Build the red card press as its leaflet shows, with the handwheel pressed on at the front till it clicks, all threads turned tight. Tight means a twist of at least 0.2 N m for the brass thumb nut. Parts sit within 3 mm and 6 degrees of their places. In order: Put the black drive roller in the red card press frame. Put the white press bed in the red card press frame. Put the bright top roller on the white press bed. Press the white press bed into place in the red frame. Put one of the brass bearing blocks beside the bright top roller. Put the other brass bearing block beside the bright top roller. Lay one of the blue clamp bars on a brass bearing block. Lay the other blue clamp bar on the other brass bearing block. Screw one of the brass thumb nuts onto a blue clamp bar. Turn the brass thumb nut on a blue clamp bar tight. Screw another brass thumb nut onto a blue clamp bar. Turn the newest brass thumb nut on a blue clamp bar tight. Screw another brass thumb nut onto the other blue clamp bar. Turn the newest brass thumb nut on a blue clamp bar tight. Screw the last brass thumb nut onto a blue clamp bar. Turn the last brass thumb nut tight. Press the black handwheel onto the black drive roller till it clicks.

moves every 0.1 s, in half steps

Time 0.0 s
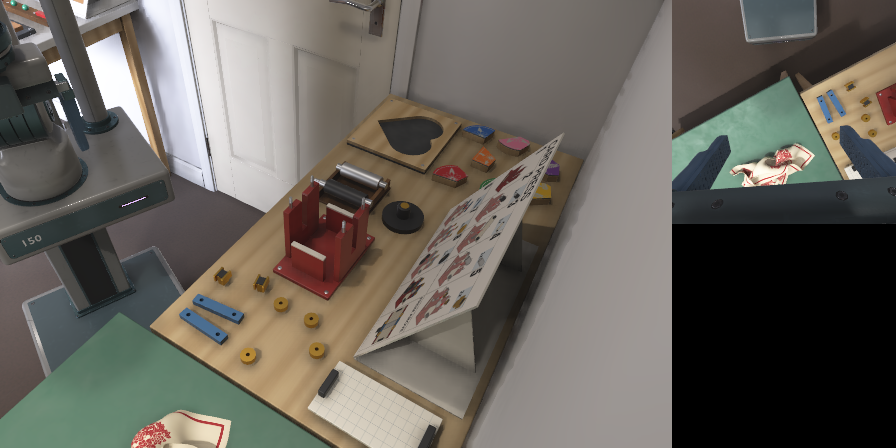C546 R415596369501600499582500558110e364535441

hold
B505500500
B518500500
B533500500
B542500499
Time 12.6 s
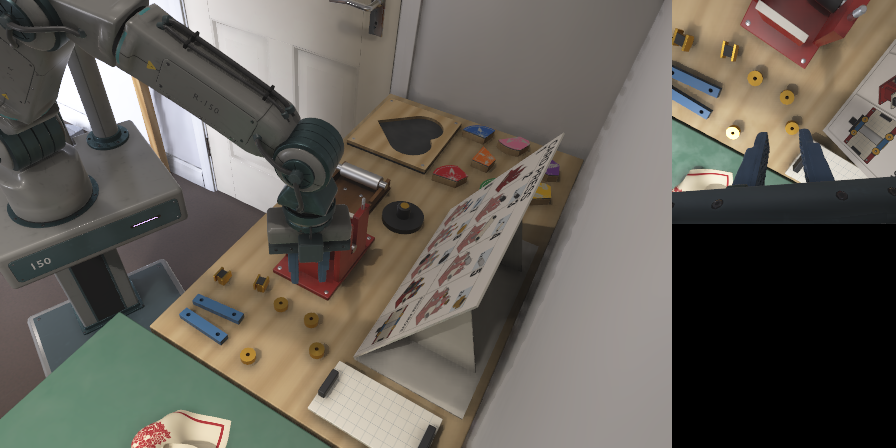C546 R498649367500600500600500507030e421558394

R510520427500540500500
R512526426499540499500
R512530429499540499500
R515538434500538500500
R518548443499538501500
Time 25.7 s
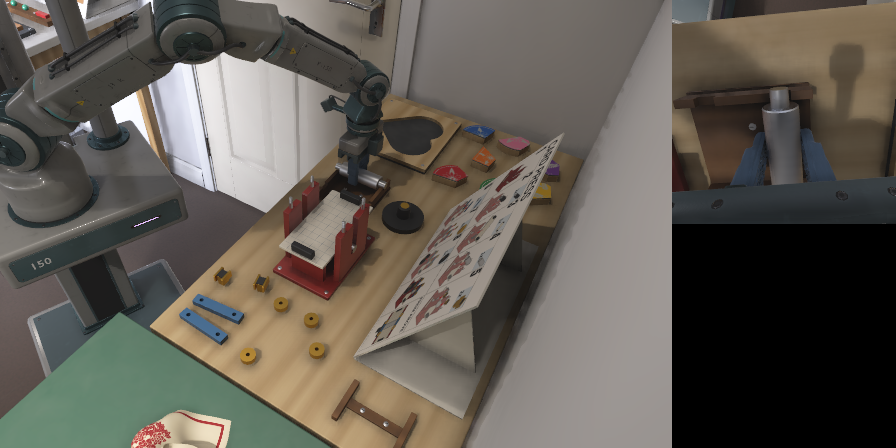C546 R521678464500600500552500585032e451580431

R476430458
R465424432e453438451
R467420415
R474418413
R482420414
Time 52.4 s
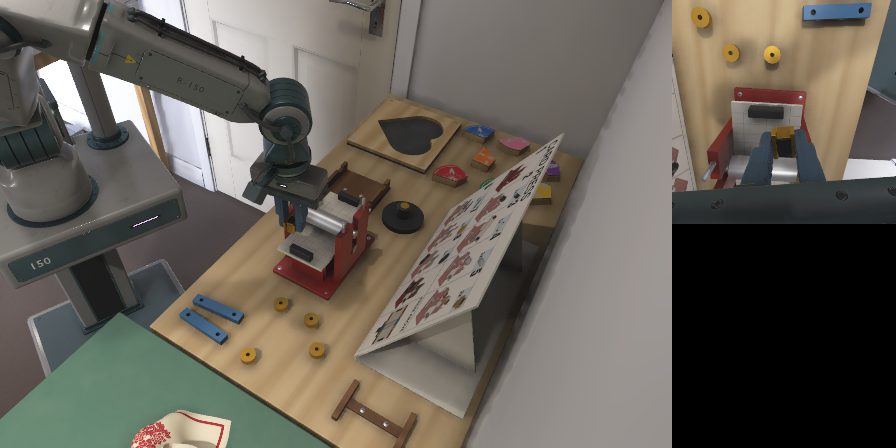C546 R492649399503600506409500540020e409555385

R600458528500520500500
R604468526500520500500
R601482521499518499500
R573510510
R537532502
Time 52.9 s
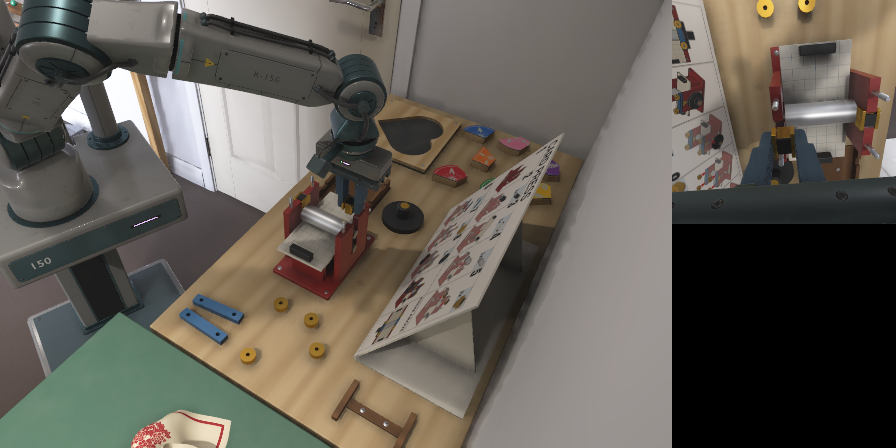C546 R515645404503600506415500552020e427566389

R510528498
R501510499
R500500500500500500500
hold
hold
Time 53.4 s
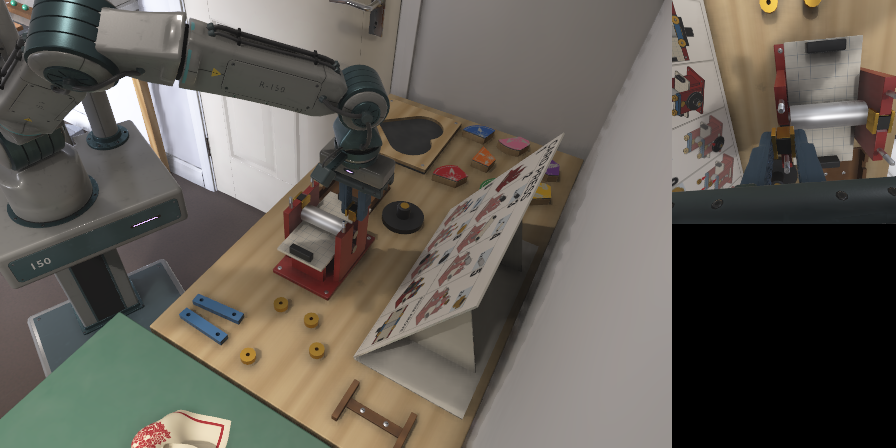C546 R516648404504600506415500552020e429568389

R499504501
R499510501
R500514500
R500514500
R500514500
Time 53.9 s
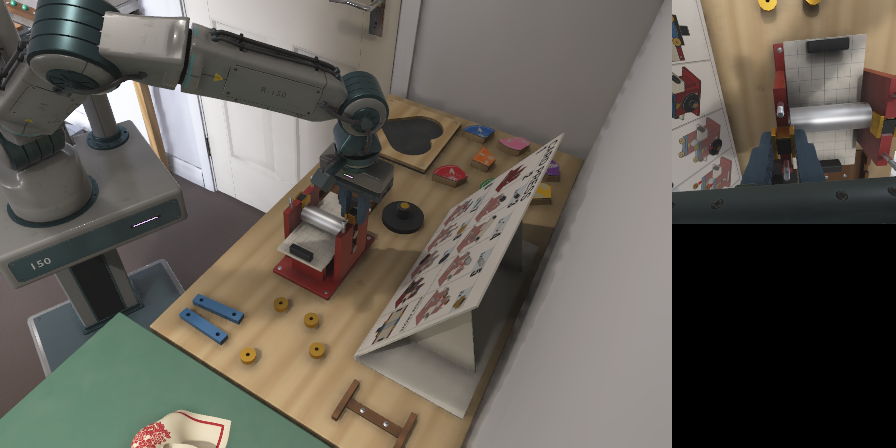C546 R516651404504600506415500552020e430568389

R500514500
R500514500498500496500
R500512500496500493500
R500510500496500493500
R500512500
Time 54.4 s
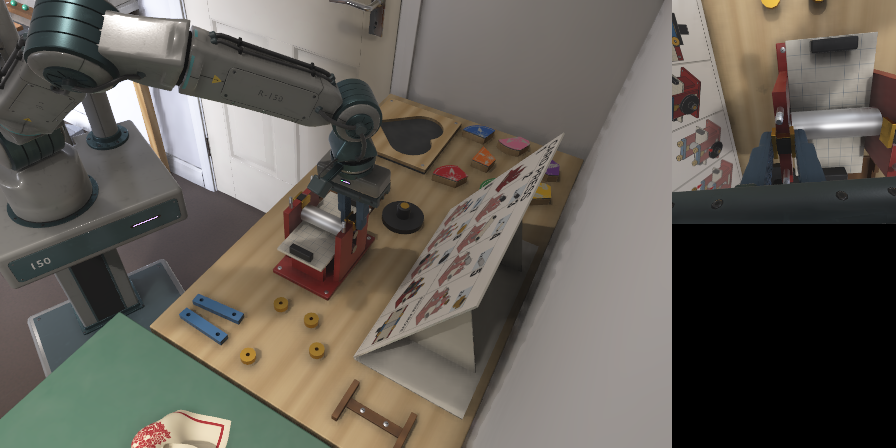C546 R516654404507600504415504552020e430568389

R499512499502500504500
R499510499504500507500
R500506500504500507500
hold
hold
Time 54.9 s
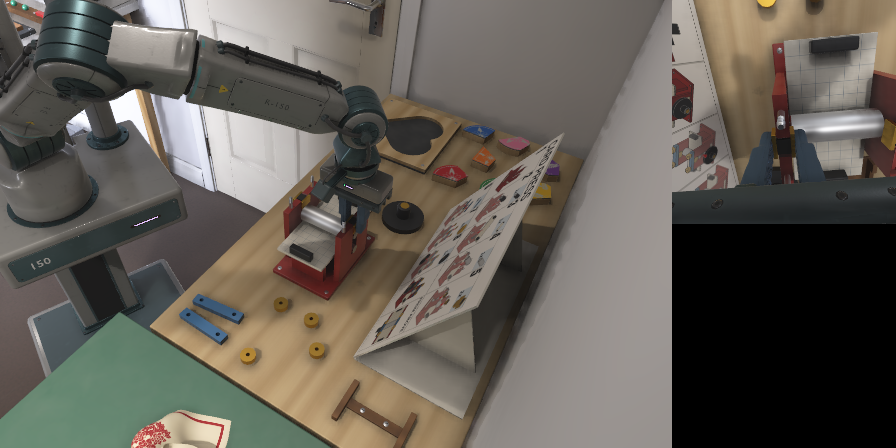C546 R516656404503600506415500552020e431570388

hold
R500502500500500500511
hold
hold
hold
R499486499500502500500
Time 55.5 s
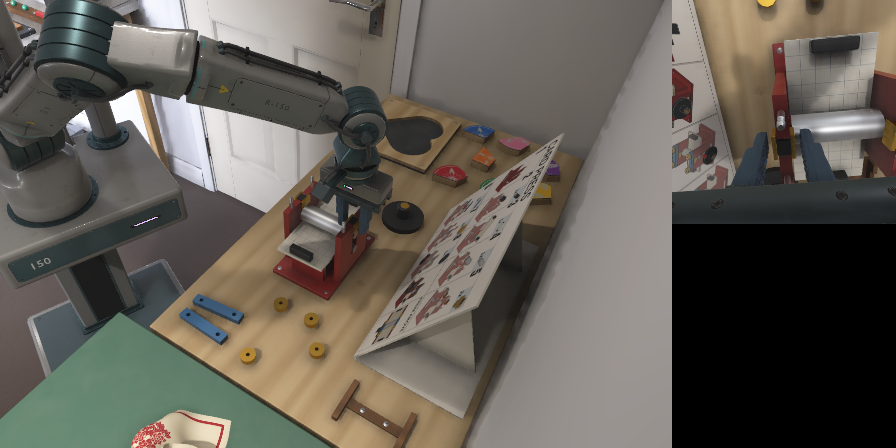C546 R516656404503600506415500552031e432570388

R497462494500506500500
R494442486499514499500
R486438474499526499500
R472448466499536501505
R458466460499540501500
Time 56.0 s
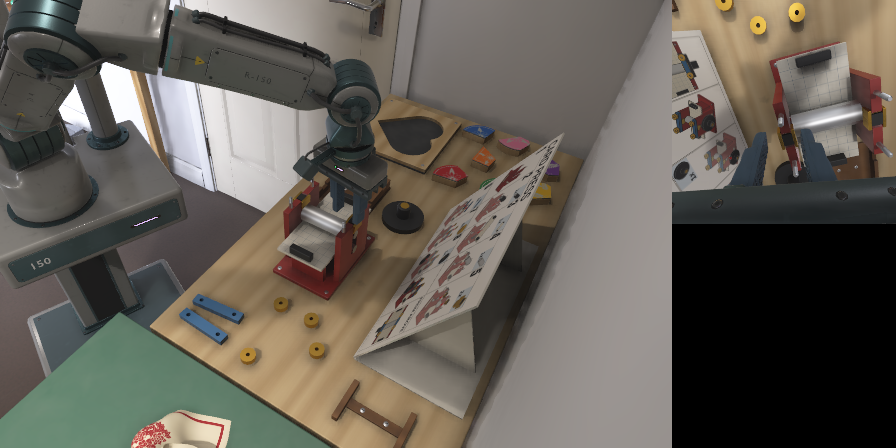C546 R512643399504600504428500569036e426564390

R445486459499542501500
R439504460499542501500e452468496
R438516464500540503500
R438526467500540503500
R440530471499540501500
